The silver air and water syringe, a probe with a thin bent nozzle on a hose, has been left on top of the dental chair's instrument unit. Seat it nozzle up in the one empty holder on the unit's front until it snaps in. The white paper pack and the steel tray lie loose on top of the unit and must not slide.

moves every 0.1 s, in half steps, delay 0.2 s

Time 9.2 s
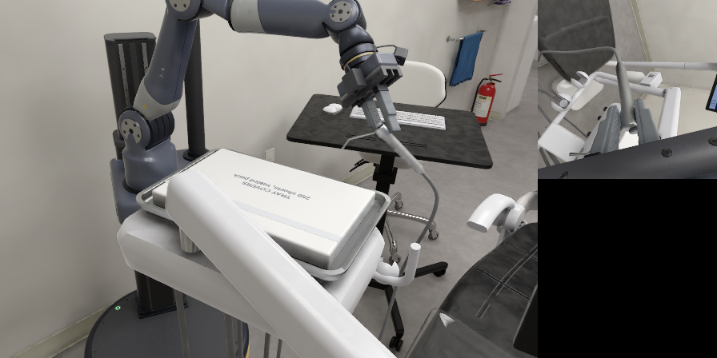C529 R555581423528570435552431449021e462533500

R519530503494474524500
R517532502496474526500
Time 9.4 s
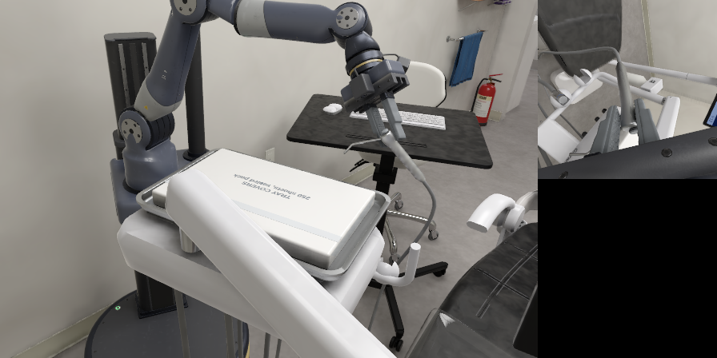C529 R557584424528572436563436456021e465534499

R516534500496474526500
R513536501496474526500
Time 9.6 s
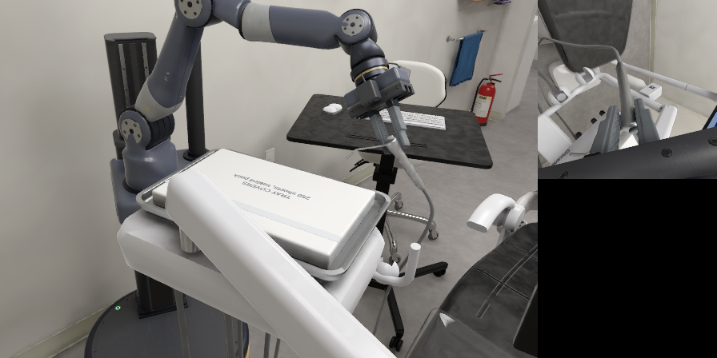C529 R559587424527573437571441462021e466535499

R510536498495474527500
R508536497496474526500
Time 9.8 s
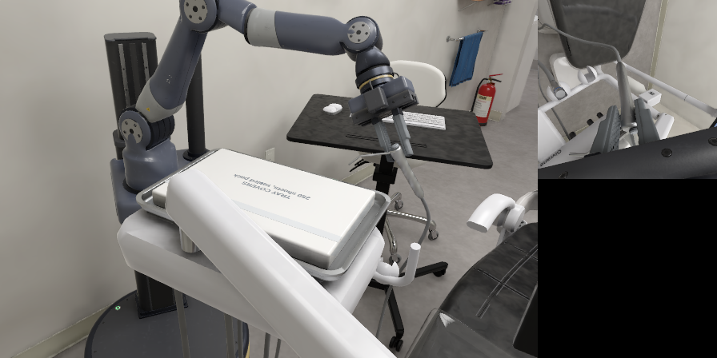C529 R561592424526575439582450473021e470538497

R508538494496474526500
R505540491496474526500
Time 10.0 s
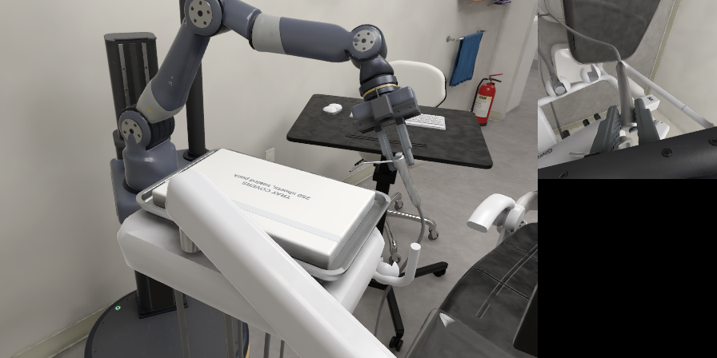C529 R562595424524576440587456480021e471539496

R502540491496474526500
R501540490496474526500
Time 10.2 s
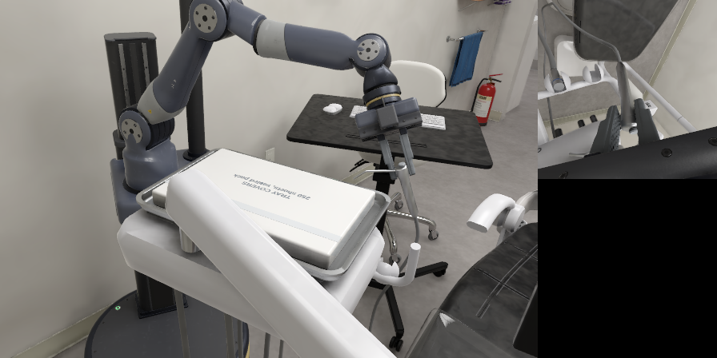C529 R564601423522578442594467492021e475542494

R501542490495474527500
R499542489496476526500
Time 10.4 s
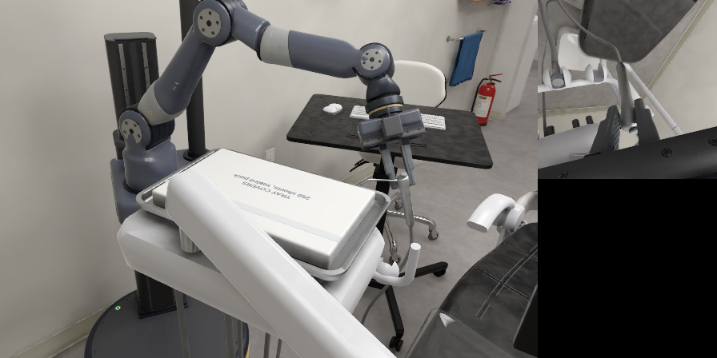C529 R564605422521579443597474499021e476543494

R496536489497478524500
R494530489497480521500
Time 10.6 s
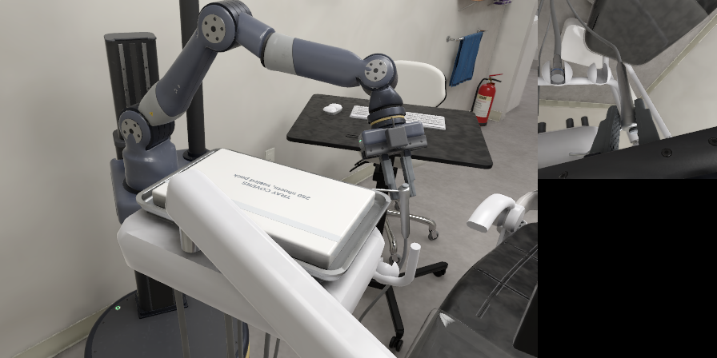C529 R564610420518580443598484509021e478546492

R494522492498486514500
R496514496498490509500
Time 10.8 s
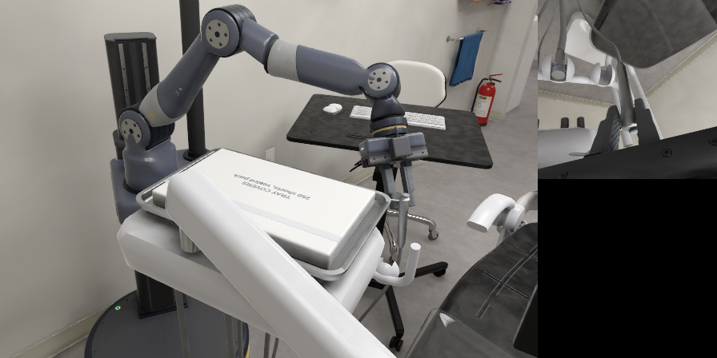C529 R564614419515581444598494517021e480548491

R497506497
hold
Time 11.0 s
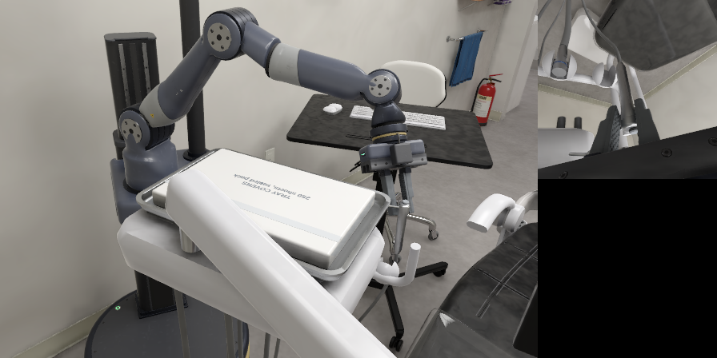C529 R564617418514582444598498522021e481549490

R497496500500500500500
hold
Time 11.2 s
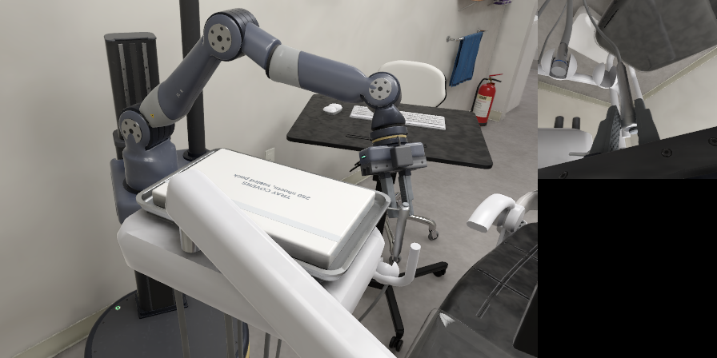C529 R564617418514582444597499524021e482550490

hold
hold
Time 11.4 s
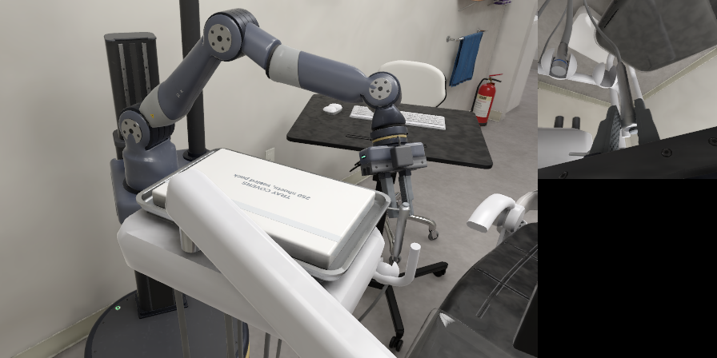C529 R564617418514582444597500524021e482550490

hold
R497496503
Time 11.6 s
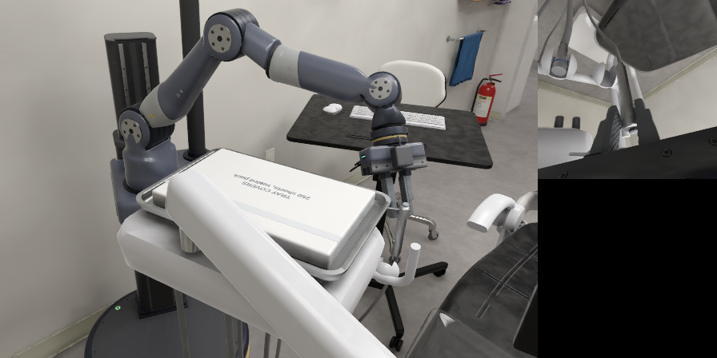C529 R564617418514582444597500524021e482550489

hold
hold
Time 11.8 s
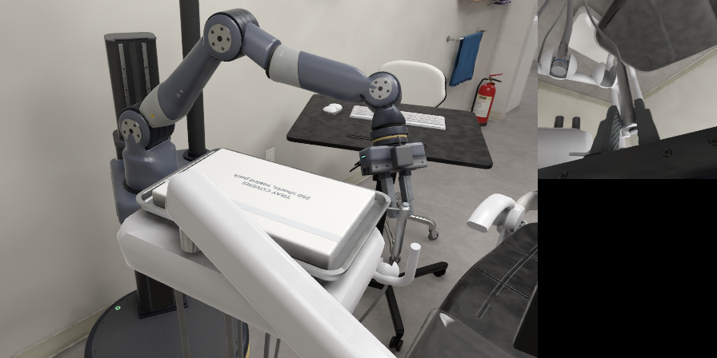C529 R564617418514582444597500524021e482550489

hold
hold
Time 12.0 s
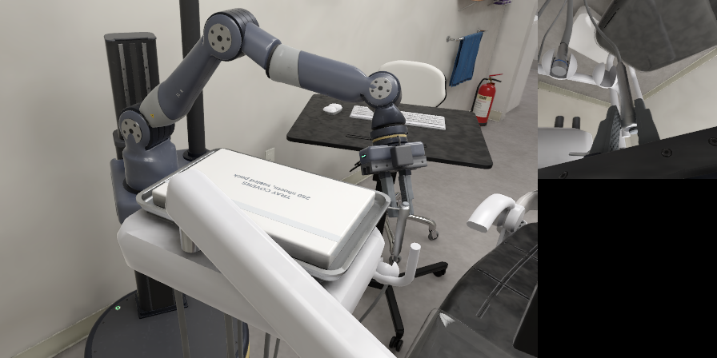C529 R564617418514582444597500524021e482550490

hold
hold
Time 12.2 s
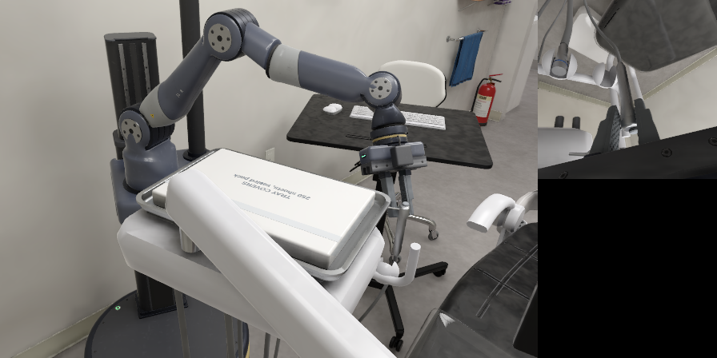C529 R564617418514582444597500524021e482550490

R487500494503498503500
R478502483503496505500
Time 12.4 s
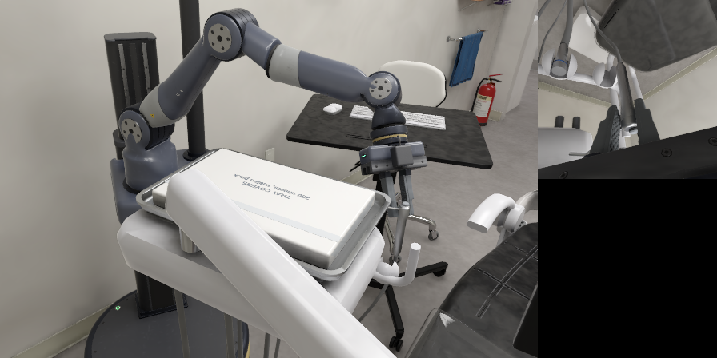C529 R564617418514582444597500524021e482550490

R476502476
R482502476
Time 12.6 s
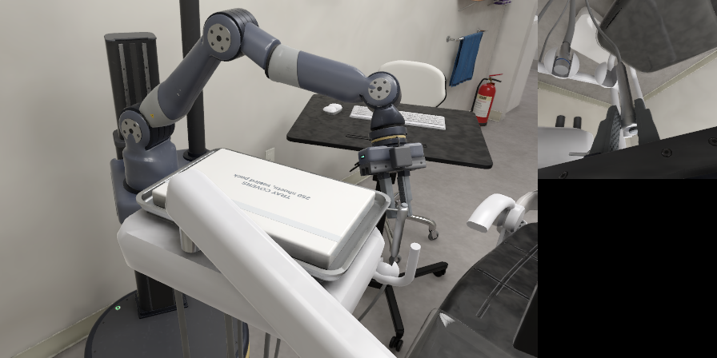C529 R562617417513583445597501525021e481550489

R483502477
R485500481
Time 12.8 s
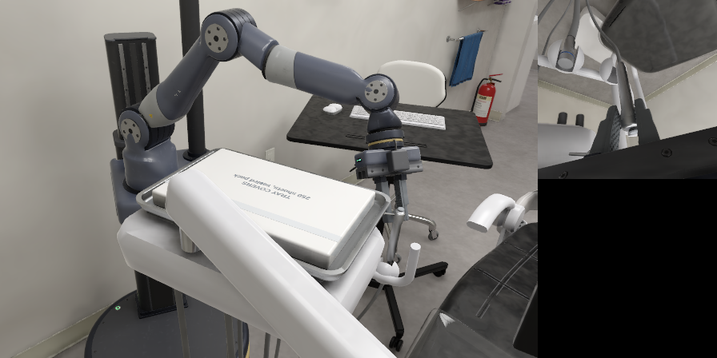C529 R560618413513583446597501525021e480549487

R489498488
R493508493
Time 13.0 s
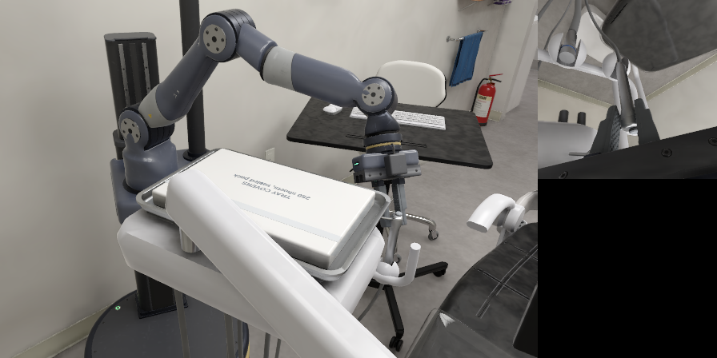C529 R558618411513583446597502526021e480550486

R496564499
R499610501
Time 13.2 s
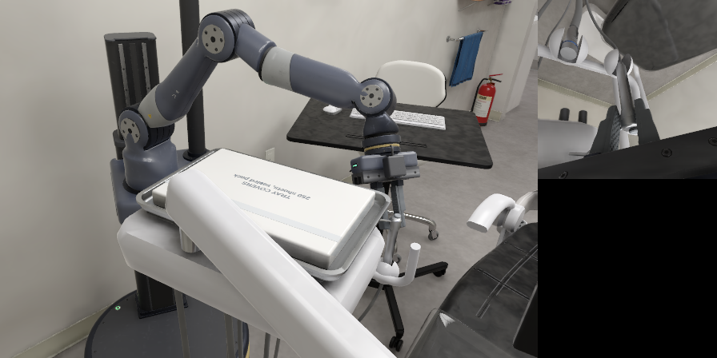C529 R558618410513583446597501526021e479550486

R499574501
R497504503
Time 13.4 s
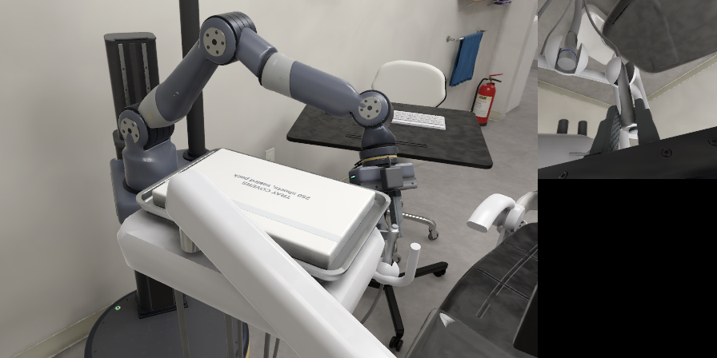C529 R558631410513583445597502525021e482553484

R495496503
R496496502
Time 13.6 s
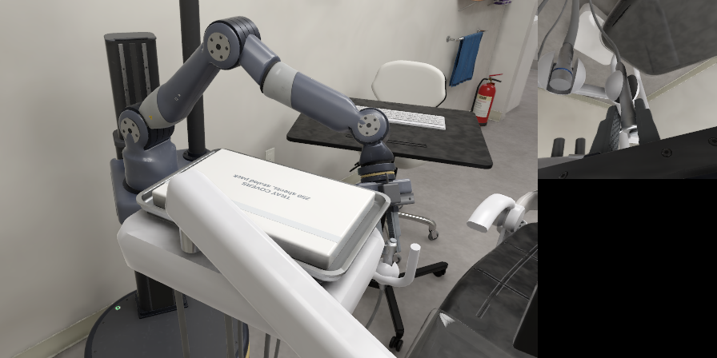C529 R558632410513582444597502525021e482553484

hold
hold
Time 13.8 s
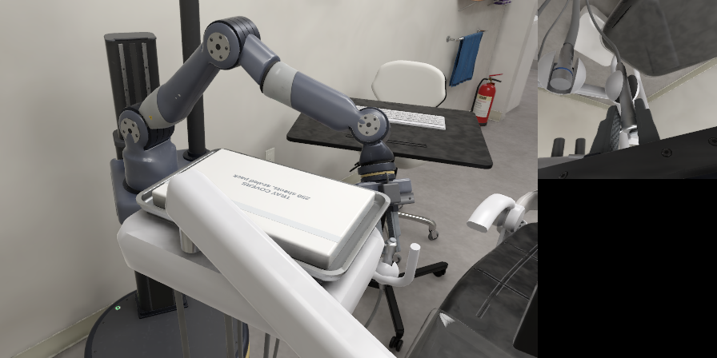C529 R558632410513583445597502526021e482553484

hold
hold
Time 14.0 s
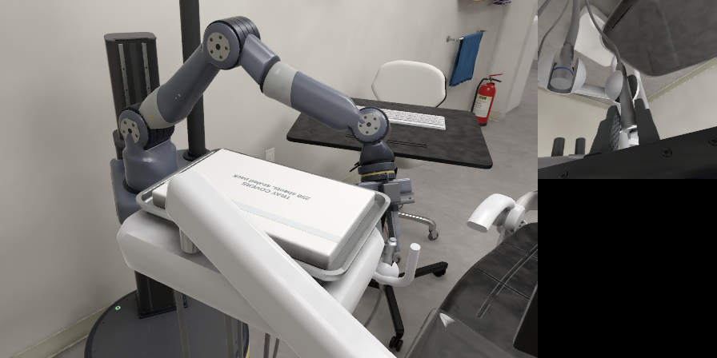C529 R558632410513583445597502526021e482553484

hold
hold
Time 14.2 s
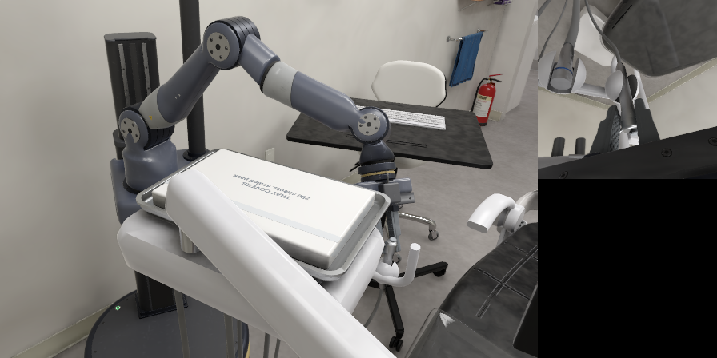C529 R558632410513583445597502526021e482553484

R496494502
R496490502
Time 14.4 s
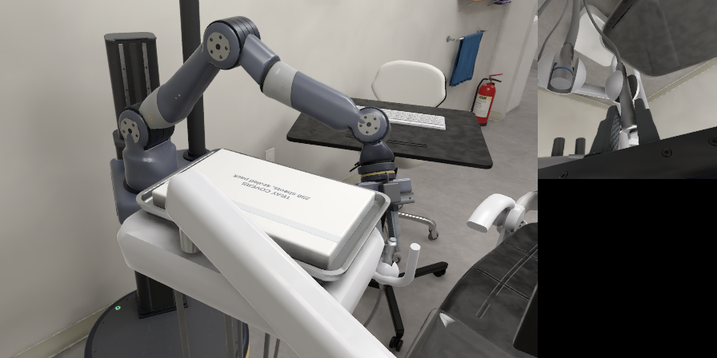C529 R558632410513583445597502526021e482553484

hold
R496490502500500500500
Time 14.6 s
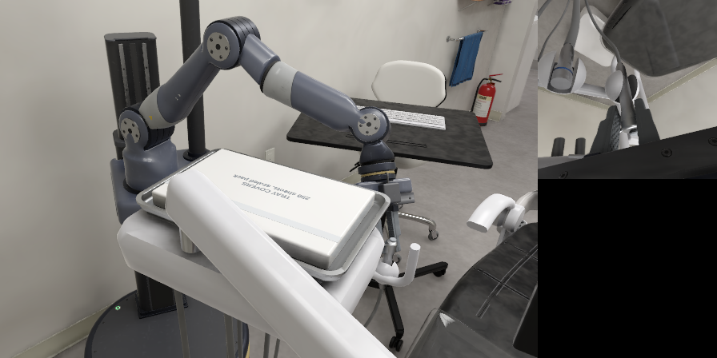C529 R558632410513583446597502526021e482553484

hold
hold
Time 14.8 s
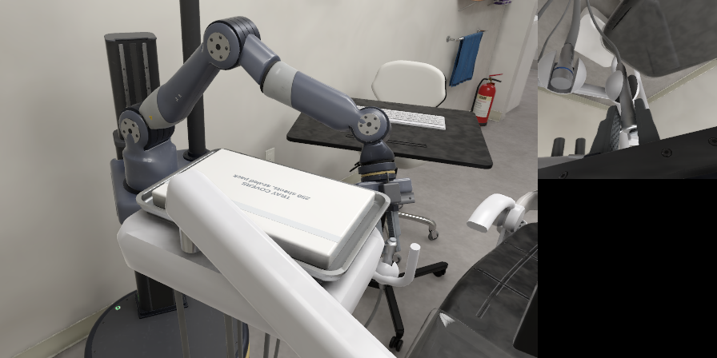C529 R558632410513583446597502526021e482553484

hold
hold
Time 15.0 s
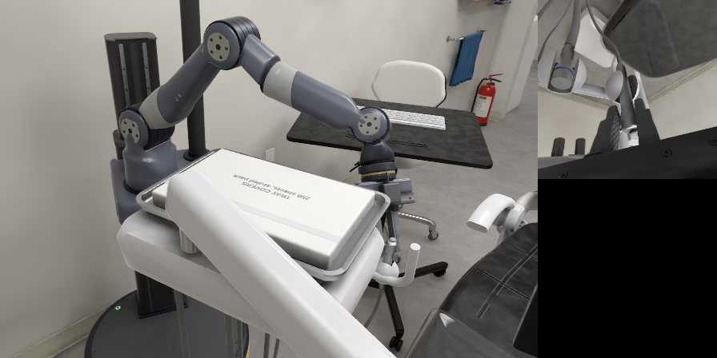C529 R558632410513583446597502526021e482553484

hold
hold
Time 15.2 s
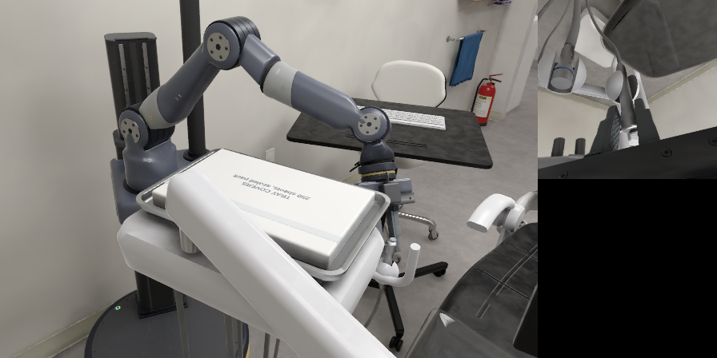C529 R558632410513583446597502526021e482553484

hold
R496494502499500499523
R496496502
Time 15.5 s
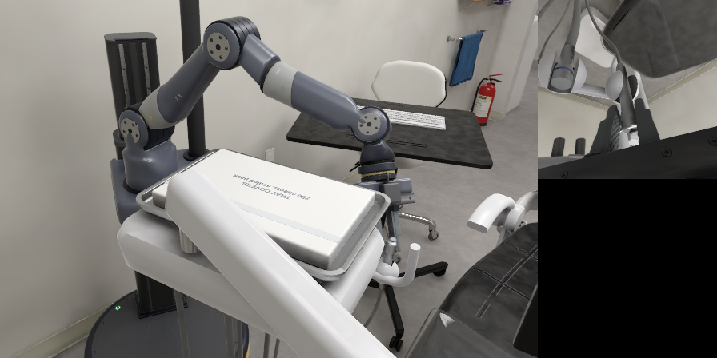C529 R558632410513583446597502526021e482553484

R496498502500500500500
R497498503
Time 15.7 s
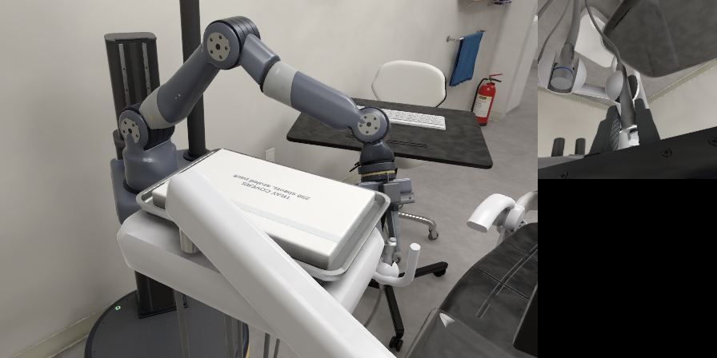C529 R558632410513583446597501526026e482553484

R496490510
R494482519
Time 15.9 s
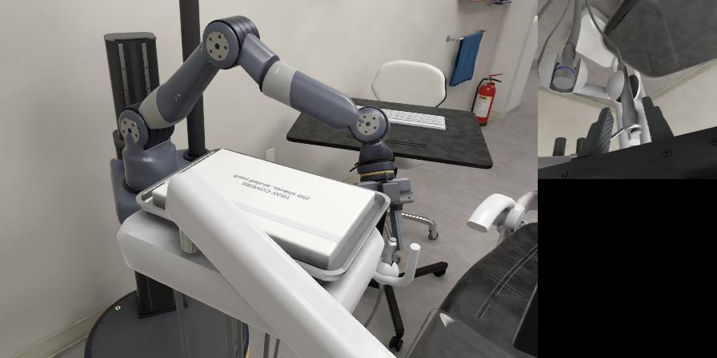C529 R558632410513583446597502526044e482553484

R493472532
R494464540
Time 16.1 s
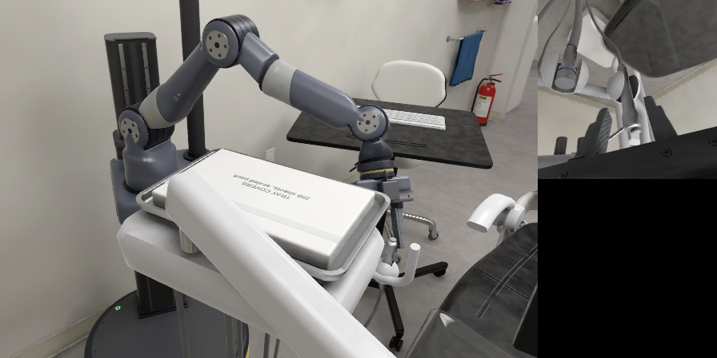C529 R557630412513583446597501526044e481551485

R499458547
R500460545
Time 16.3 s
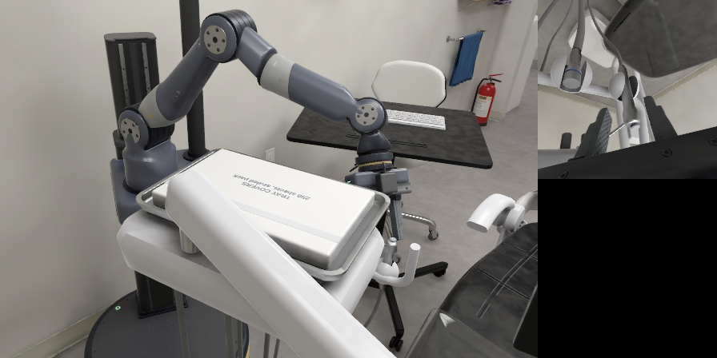C529 R557627415513583446597501526044e480550487

R499466537
R502476528
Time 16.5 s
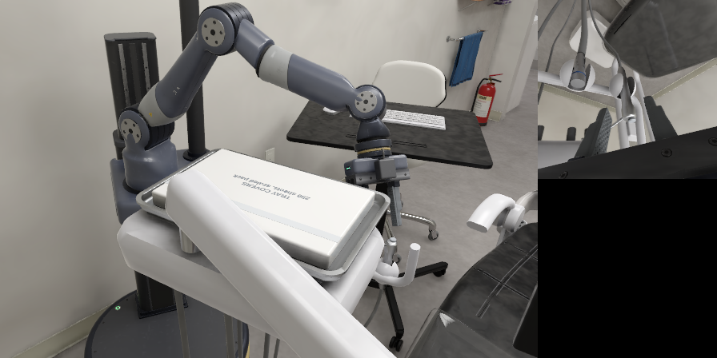C529 R557622421513583446597501526044e478546491

R501488514
hold
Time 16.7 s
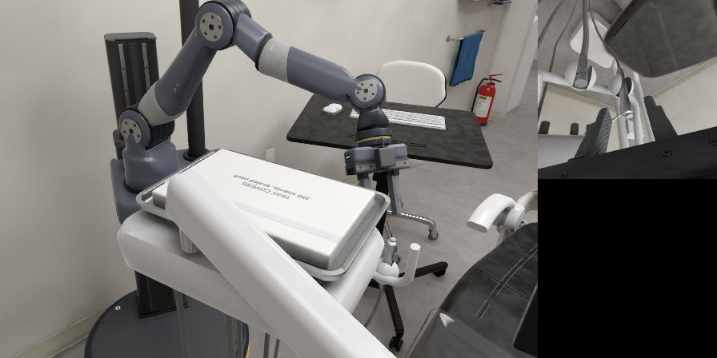C529 R557620424513583446597502526044e477545492

hold
hold
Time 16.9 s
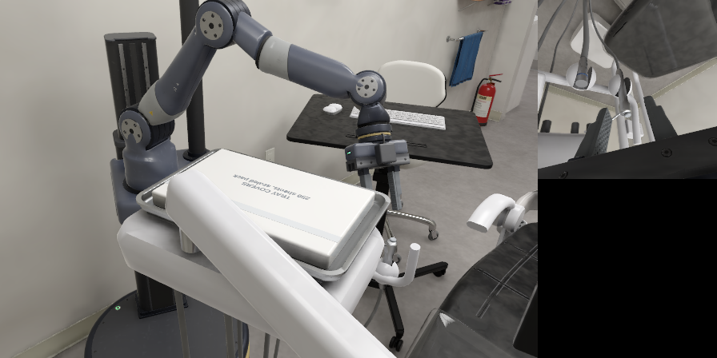C529 R558619425513583446597502526044e477544493

hold
hold
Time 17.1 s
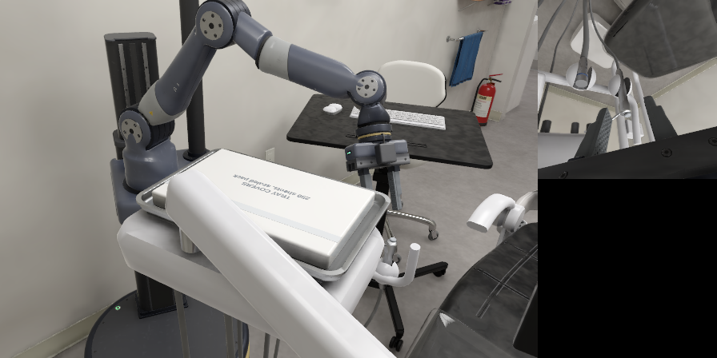C529 R558619425513583446597502526044e477544493

hold
hold
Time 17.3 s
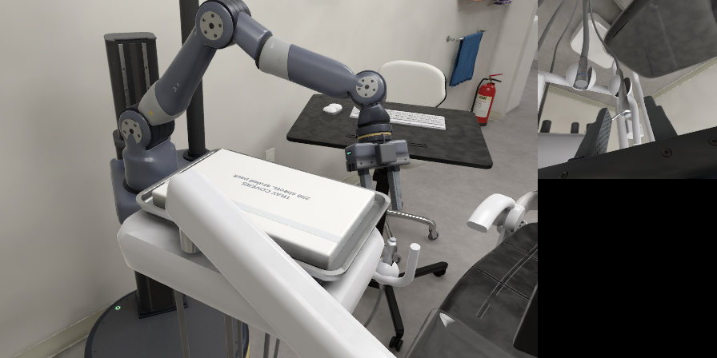C529 R558619425513583446597502526044e477544493

hold
hold
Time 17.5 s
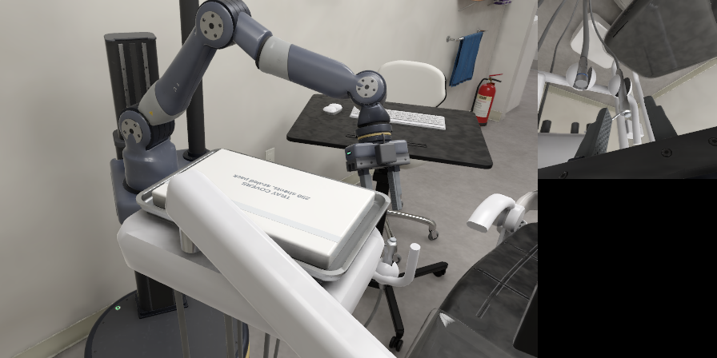C529 R558619425513583446597502526044e477544493

done
